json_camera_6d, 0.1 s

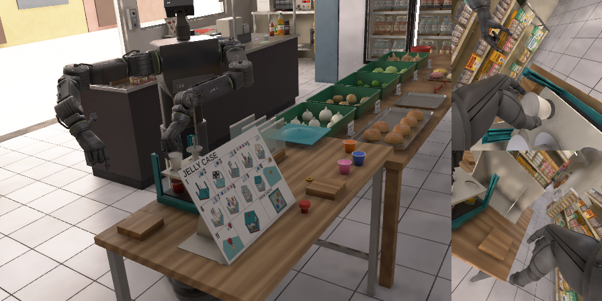R -403 47 1413, 8 92 37, 75 19 -63, 47, tips 13 -2 104, 13 80 105, 5 36 62, -8 34 55, -18 33 50. L -185 15 1570, 20 95 25, 72 -31 62, 30, tips 13 -9 105, 12 -66 105, 5 -38 53, -9 -36 47, -18 -35 43. Base. Camera 763, -8 -93 -37
{"right": {"position": [-0.403, 0.047, 1.413], "rotation": [0.652, -0.334, 0.681, 0.754, 0.187, -0.630], "gripper": 0.047, "thumb": [0.013, -0.002, 0.104], "index": [0.013, 0.080, 0.105], "middle": [0.005, 0.036, 0.062], "ring": [-0.008, 0.034, 0.055], "little": [-0.018, 0.033, 0.050]}, "left": {"position": [-0.185, 0.015, 1.570], "rotation": [-0.671, -0.060, 0.739, 0.716, -0.315, 0.624], "gripper": 0.030, "thumb": [0.013, -0.009, 0.105], "index": [0.012, -0.066, 0.105], "middle": [0.005, -0.038, 0.053], "ring": [-0.009, -0.036, 0.047], "little": [-0.018, -0.035, 0.043]}, "base": [0.000, 0.000, 0.000]}

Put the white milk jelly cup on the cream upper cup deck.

{"right": {"position": [-0.403, 0.047, 1.413], "rotation": [0.652, -0.333, 0.681, 0.754, 0.187, -0.630], "gripper": 0.047, "thumb": [0.012, -0.001, 0.104], "index": [0.013, 0.080, 0.105], "middle": [0.005, 0.036, 0.062], "ring": [-0.008, 0.034, 0.055], "little": [-0.017, 0.032, 0.050]}, "left": {"position": [-0.185, 0.021, 1.571], "rotation": [-0.671, -0.060, 0.739, 0.715, -0.315, 0.624], "gripper": 0.015, "thumb": [0.014, -0.018, 0.104], "index": [0.014, -0.056, 0.104], "middle": [0.005, -0.037, 0.053], "ring": [-0.009, -0.036, 0.046], "little": [-0.018, -0.035, 0.043]}, "base": [0.000, 0.000, 0.000]}
